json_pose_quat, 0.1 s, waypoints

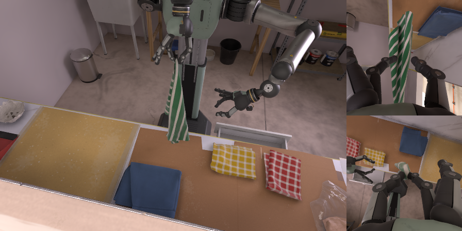R 586 30 1471, 41 4 -91, 31 -95 9, 0, tips 0 -7 145, 23 78 145, 0 7 149, -23 87 142. L 560 223 1201, 14 -78 -61, 98 18 0, 30, tips 0 25 145, 23 -103 129, 0 -23 147, -23 -102 129. Base. Camera 1223 149 1979, -59 -13 -79, -22 98 1
{"right": {"position": [0.586, 0.030, 1.471], "rotation": [0.013, 0.964, 0.163, 0.208], "gripper": 0.000, "thumb": [0.000, -0.007, 0.145], "index": [0.023, 0.078, 0.145], "middle": [0.000, 0.007, 0.149], "ring": [-0.023, 0.087, 0.142]}, "left": {"position": [0.560, 0.223, 1.201], "rotation": [0.337, 0.574, 0.691, -0.282], "gripper": 0.030, "thumb": [0.000, 0.025, 0.145], "index": [0.023, -0.103, 0.129], "middle": [0.000, -0.023, 0.147], "ring": [-0.023, -0.102, 0.129]}, "base": [0.000, 0.000, 0.000]}

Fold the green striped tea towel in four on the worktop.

{"right": {"rotation": [0.011, 0.965, 0.159, 0.208], "thumb": [0.000, 0.018, 0.130], "middle": [0.000, -0.033, 0.120], "ring": [-0.023, 0.088, 0.140]}, "left": {"position": [0.559, 0.222, 1.202], "rotation": [0.338, 0.573, 0.693, -0.280], "thumb": [0.000, 0.024, 0.145]}}
